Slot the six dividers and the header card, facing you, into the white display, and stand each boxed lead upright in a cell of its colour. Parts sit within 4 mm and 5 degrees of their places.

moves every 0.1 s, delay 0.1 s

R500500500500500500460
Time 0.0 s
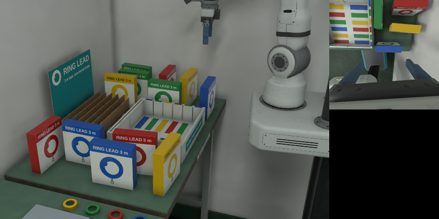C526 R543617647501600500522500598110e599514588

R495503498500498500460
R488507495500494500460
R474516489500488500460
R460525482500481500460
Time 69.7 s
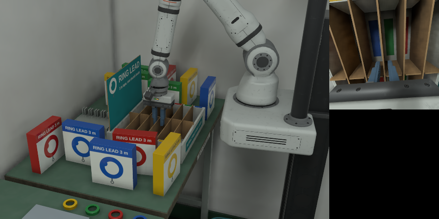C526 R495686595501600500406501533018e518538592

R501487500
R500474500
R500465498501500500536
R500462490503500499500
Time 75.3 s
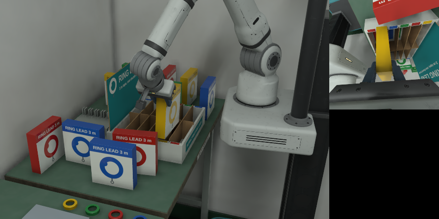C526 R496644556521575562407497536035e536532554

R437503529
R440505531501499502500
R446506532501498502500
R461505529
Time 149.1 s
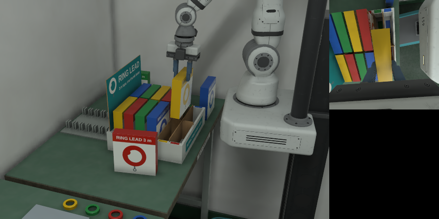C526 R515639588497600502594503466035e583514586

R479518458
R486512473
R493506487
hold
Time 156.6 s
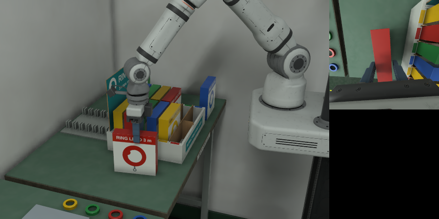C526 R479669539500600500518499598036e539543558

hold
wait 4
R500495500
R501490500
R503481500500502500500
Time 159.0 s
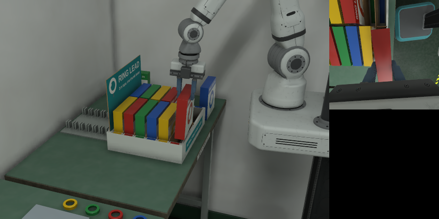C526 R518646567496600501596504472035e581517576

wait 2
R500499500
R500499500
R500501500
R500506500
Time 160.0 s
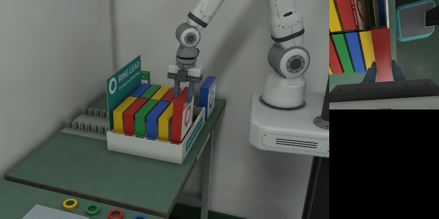C526 R517651570497600502595504468035e574519577

R501533501
R501528500
R500520500
R500513500
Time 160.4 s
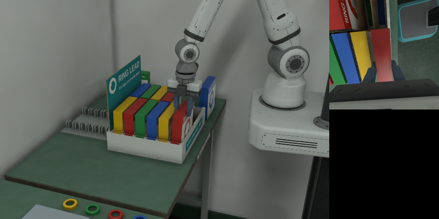C526 R517665570497600502595504468035e560525575

R500507500500501500510
R501502500500501500506
R501501500
hold
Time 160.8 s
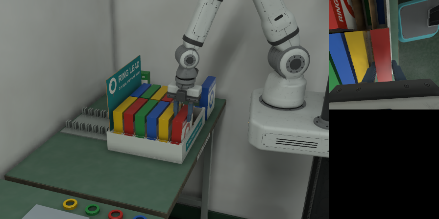C526 R517668570497600502594504467042e559526574

hold
hold
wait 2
R500494500
R500486500
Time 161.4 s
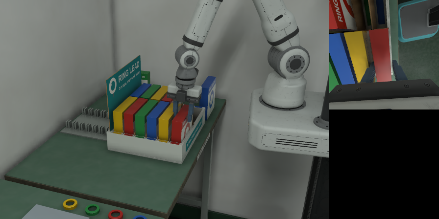C526 R517668570497600502594504467041e559525574

R500474500
R500465503500498500513
R498465513500491500500
R496473527500482500500
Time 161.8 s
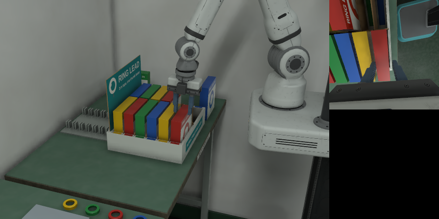C526 R517657571496600502595504469046e570520577

R492485543500471499500
R489493556500462498500
R486498563501457498500
R484499565501456499500
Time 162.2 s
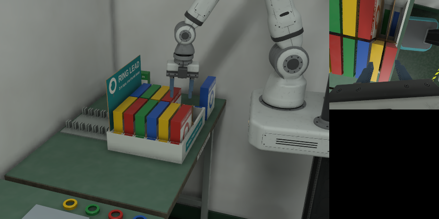C526 R515651585497600500600503503054e573519583

R482500565501455499500
R480500564501455499500
R477500563502455499500
R475499562502456500500
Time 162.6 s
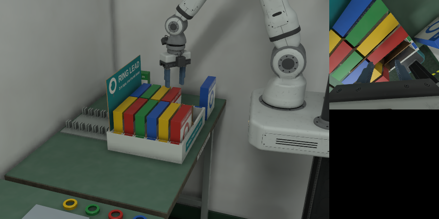C526 R508651614499600498575502566054e565524596

R472500562502460500500
R470500561502466500500
R468500560501479499500
R466500558
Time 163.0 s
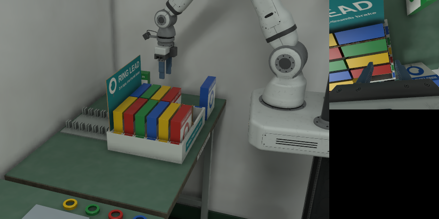C526 R498650639500600500532500595054e557531608

R464500557
R462501555501500501500
R461503553
R460507550
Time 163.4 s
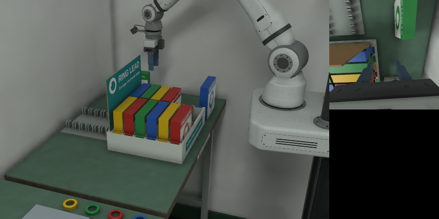C526 R485650663501600499529500596054e547543621

R461516545
R465523539
R475523528
R483517518
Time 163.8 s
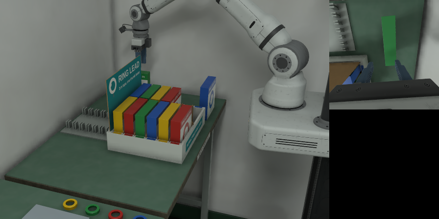C526 R473655679501600499529500596054e539557630

R492509508
R497503502
hold
hold
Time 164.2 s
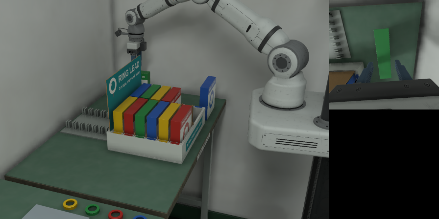C526 R468660684500600500529500596054e536564633

hold
R500505500
R500510501
R500517501
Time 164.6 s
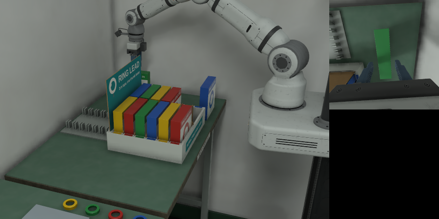C526 R468662684500600500529500596054e535565634

R499518501
R500516500
R500511500
hold
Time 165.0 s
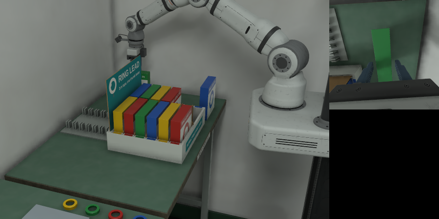C526 R468668685500600500529500596054e534568634

R500501500
hold
R500500500500500500477
hold
hold
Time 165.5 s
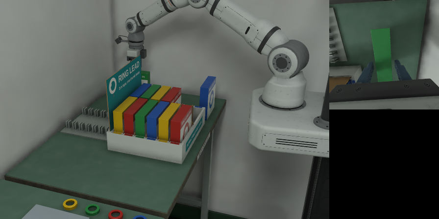C526 R468669685500600500529500596049e534569635

hold
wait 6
R501499499
hold
hold
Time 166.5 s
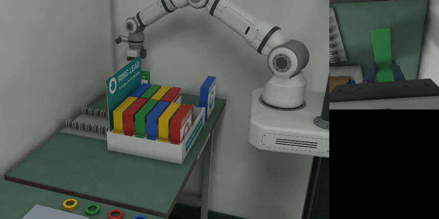C526 R468669684500600500529500596035e534569635

hold
R500492500
R501483500
R507470497
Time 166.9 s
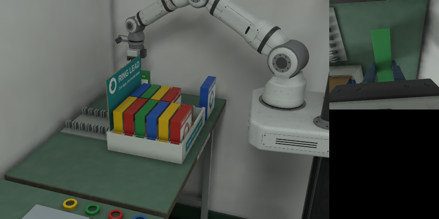C526 R468666684501600500529500596035e535567634

R515462493
R528456485
R539456478
R547458472
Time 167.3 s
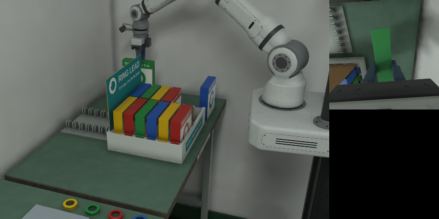C526 R476653680500600500529500596035e540556631

R548459468500498500500
R546460465500487499500
R544459462500474499500
R542460460501465499500
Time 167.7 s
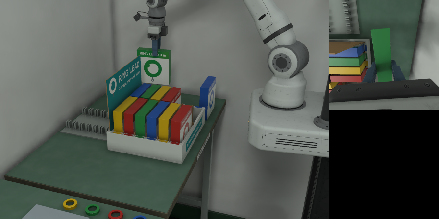C526 R495635664500600501513499599035e560531615

R540460457501461500500
R537463454501459500500
R535468450501457500500
R533479446501455500500
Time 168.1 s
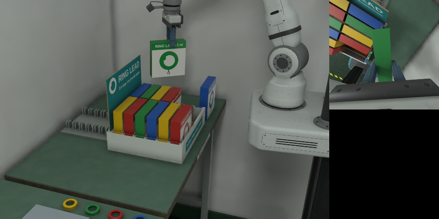C526 R510620645499600502459498591035e579519599

R531488441501453500500
R526497440500454500500
R521503443500457501500
R514512457500468501500
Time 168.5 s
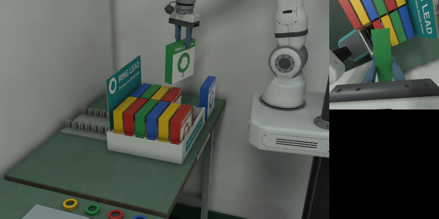C526 R519618624498600502417497556035e591515589

R508520472500479500500
R503527487499490500500
R500532495
R500533499
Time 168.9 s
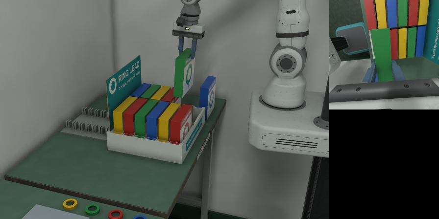C526 R521628614496600501406496533035e593515586

R500533500
R500532500
R500529500
R501522500
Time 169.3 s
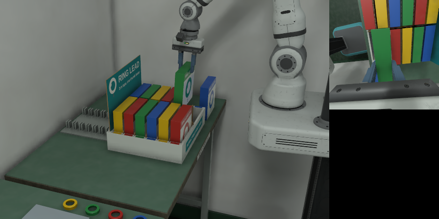C526 R521642614496600501406496533035e584517590

R500514500
R500506500
hold
R501499500
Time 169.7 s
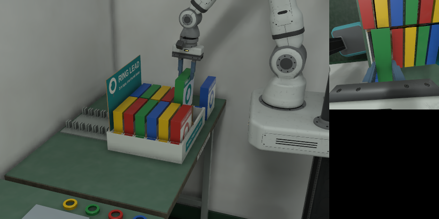C526 R521645614496600501406496533035e580518591

hold
hold
R499505501500499500500
R499511501
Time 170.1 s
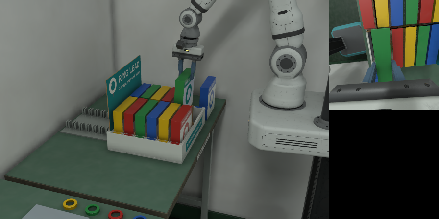C526 R521646614496600501406496533035e580518591

R499520501
R499526500
R499532500
R500534500
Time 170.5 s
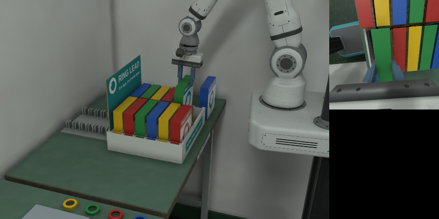C526 R521654615496600501405496532035e574520594

R501530500
R501524500
R500516500
R500510500500500500510
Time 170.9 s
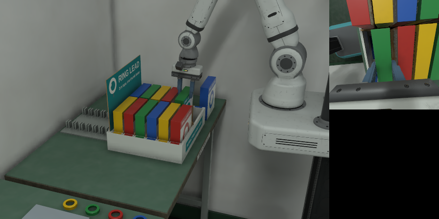C526 R521667615496600501405496532035e562525598

R500504500500500500506
hold
hold
hold
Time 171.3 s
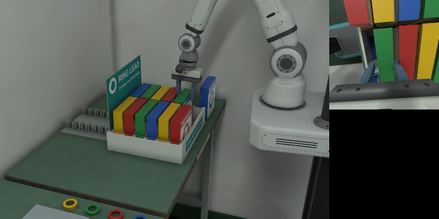C526 R521668615496600501405496532045e561526599

hold
hold
hold
hold
hold
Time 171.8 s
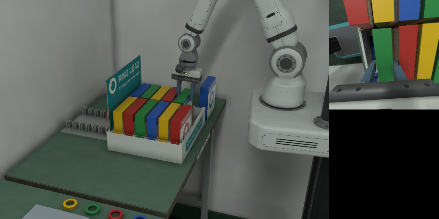C526 R521668615496600501405496532041e561526599

hold
R500494500
R500487500
R500476500
R502469501500500500513
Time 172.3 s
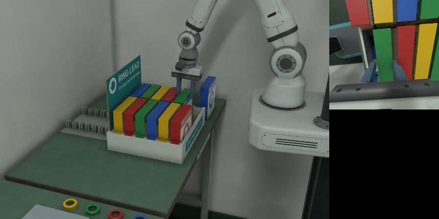C526 R521663615496600501405496532041e565524597

R506468509
R513473520500500499500
R522485536500500498500
R529496548500500498500
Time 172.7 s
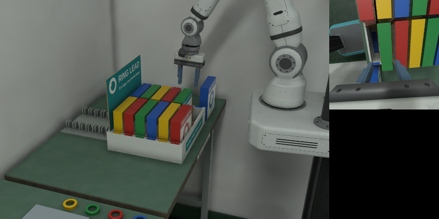C526 R526652622497600501405497532054e576519596

R534507555500500498500
R535513557500500498500
R535516556500500498500
R533516552
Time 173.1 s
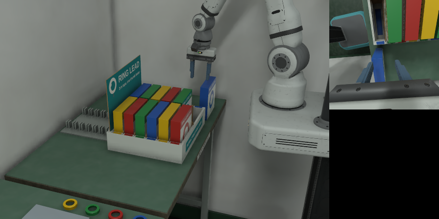C526 R539655640499600500405499532054e578520604

R525513540
R516509526501501499500
R508505513
hold
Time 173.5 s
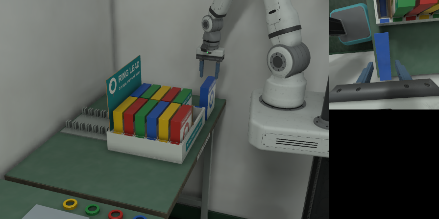C526 R548660654500600500406500533054e579523614

hold
hold
hold
hold
R500505500
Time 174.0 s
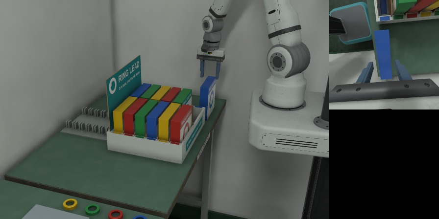C526 R549660654500600500406500533054e579524615

R499510500
R499516500
R499518500
R500516500
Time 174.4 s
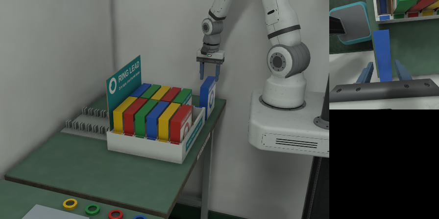C526 R548665654500600500406500533054e576526619

R500511500
R500505500
hold
hold
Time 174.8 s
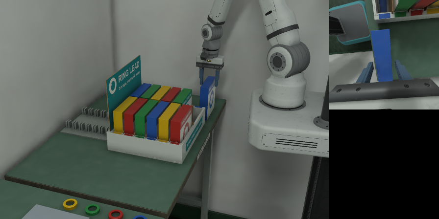C526 R548669654500600500406500533054e574528621

R500500500500499500477
hold
hold
hold
hold
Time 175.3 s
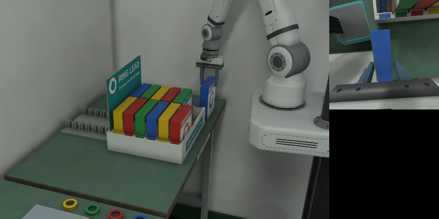C526 R548669654500600500405500532040e574528621

hold
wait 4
R501492500
R500481500
R500464500
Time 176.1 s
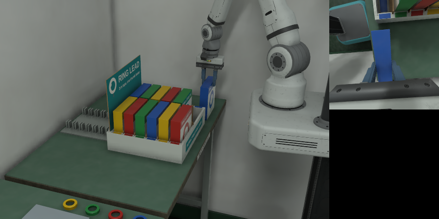C526 R548668654500600500405500532035e575527621

R499451497
R496447488
R493451476
R488464461500500501500
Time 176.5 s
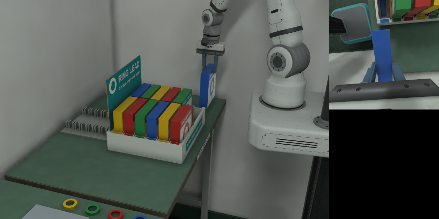C526 R548651653500600500405500532035e584520608

R483477450
R481493442500500501500
R480503439500500502500
R480510439
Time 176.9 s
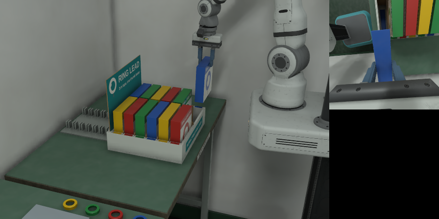C526 R540641632499600502405499532035e591515591

R481510443
R486509456499500501500
R491507471
R496503487
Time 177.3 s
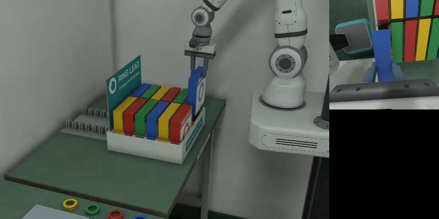C526 R532645612497600502405497532035e589516588

R498501496
hold
R500500500
hold
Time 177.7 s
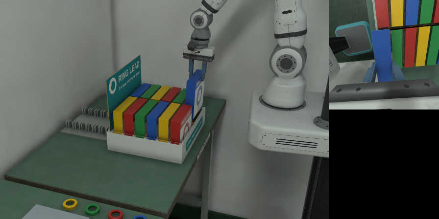C526 R531645610497600501405497533035e588516588

R500502500
R499507500
R499514500
R499522500
R499529500
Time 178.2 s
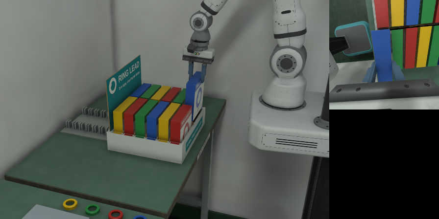C526 R531648610497600501405497533035e585516589

R499534500
R499533500
R500528500
R501520500
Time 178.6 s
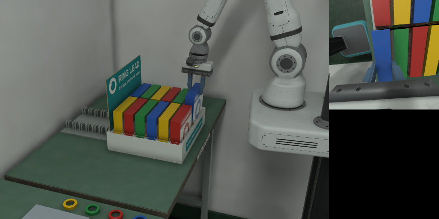C526 R531661611497600501405497533035e572520594

R501513500
R500507500500500500510
R500502500500500500506
hold
